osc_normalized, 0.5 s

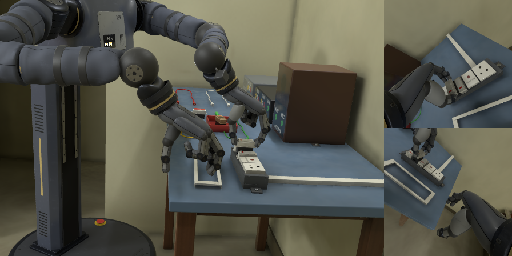R 580 -352 72, 0 0 -100, 84 54 0, 73, tips 15 3 125, 24 90 126, 6 91 125, -10 40 66, -22 39 60. L 612 -107 68, 0 1 -100, -86 -50 0, 38, tips 15 -19 124, 23 -72 125, 6 -73 126, -10 -42 56, -22 -42 51. Base. Camera 933 -1065 391, -42 86 -29, 89 46 6

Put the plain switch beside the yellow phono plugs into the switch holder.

[0.000, 0.000, 0.000, 0.000, 0.000, 0.000, -0.52, 0.000, 0.000, 0.000, 0.000, 0.000, 0.000, 0.000, 0.000, 0.000, 0.000, 0.000, 0.000, 0.000, 0.000, 0.000, 0.003, 0.004, -0.014, 0.002, -0.003, 0.004, 0.51, 0.000, 0.000, 0.000, 0.000, 0.000, 0.000, 0.000, 0.000, 0.000, 0.000, 0.000, 0.000, 0.000, 0.000, 0.000, 0.000, 0.000, 0.000]
